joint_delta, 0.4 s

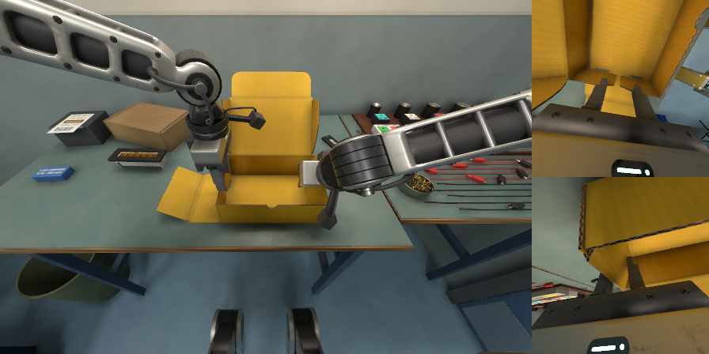R joints 104 40 -114 135 -129 78 -76, 410 -127 49, 59 -1 -81, 2 100 0, 23. L joints 124 25 -124 109 -66 65 -22, 398 92 79, 1 0 -100, -100 3 -1, 44. Torso joints 302. Base. Head -1 47. Camera 118 -1 375, 68 -1 -73, -2 -100 0

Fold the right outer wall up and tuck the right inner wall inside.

R486475470481489527485488 L491497496491498499495501 T499 B500500500
